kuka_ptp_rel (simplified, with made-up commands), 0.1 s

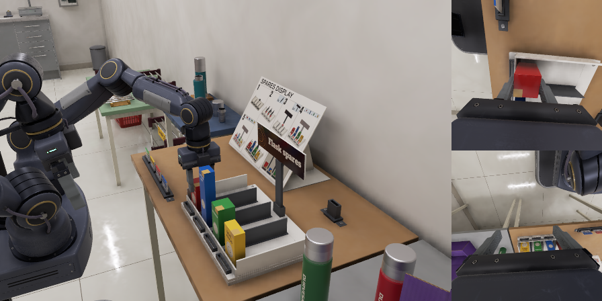R joints -21 -46 -15 111 -33 102 -3, 165 -381 293, 20 0 -98, 0 100 0, 110. L joints -27 67 32 57 -44 81 -30, 492 -158 93, 0 0 -100, 100 0 0, 49. Torso joints 466. Base. Camera 181 -1093 667, 35 83 -43, 92 -40 -3

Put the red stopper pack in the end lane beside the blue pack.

L: PTP_REL {A1 0.10, A2 -0.08, A3 0.00, A4 0.30, A5 -0.07, A6 -0.39, A7 0.10}
L: GRIP(61.7)
